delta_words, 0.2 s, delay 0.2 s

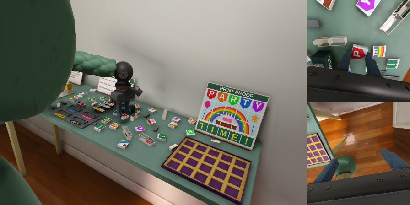R 587 217 391, 0 100 0, 85 0 -53, 110. L -114 463 843, 0 100 0, -65 1 -76, 35. Base. Camera 511, 3 42 91, 100 -7 0

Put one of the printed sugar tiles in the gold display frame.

R right 1 down 1 L right 74 up 15 near 37 ccw 2 close 4 B500500500
